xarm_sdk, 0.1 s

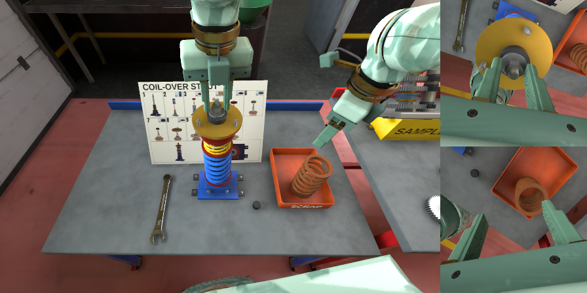R 394 -303 309, 9 7 -99, 64 -77 0, 70. L 455 -60 375, 2 1 -100, -4 -100 -1, 29. Base. Head -10 53. Camera 149 -13 640, 59 -11 -80, -17 -98 0
right.set_servo_cartesian([393.9, -302.8, 308.5, 179.7, -6.3, 40.1])
right.set_gripper_position(541)
left.set_servo_cartesian([454.9, -60.0, 374.8, -179.7, -1.0, -2.4])
left.set_gripper_position(226)
base.move(0.0, 0.0, 0.0)
head.move(-10.1, 53.0)

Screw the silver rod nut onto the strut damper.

right.set_servo_cartesian([394.1, -302.6, 308.2, 179.8, -6.3, 40.0])
left.set_servo_cartesian([454.8, -60.4, 374.4, -180.1, -0.8, 23.6])
base.move(-0.1, 0.0, 0.0)
head.move(-9.9, 53.0)
